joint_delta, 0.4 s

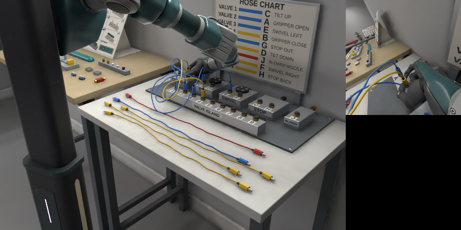R joints 53 28 -71 42 -45 53 150, 620 -75 58, -36 70 -62, 90 42 -5, 3, tips 21 36 104, 19 63 109, 6 45 62, -10 43 55, -22 42 51. Torso joints 839. Base. Camera -656 -643 600, 79 39 -46, 43 -90 -2

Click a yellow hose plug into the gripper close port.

R499500500500500500499510t498492502i498505499m500499508r500498505l500498506 B500500500
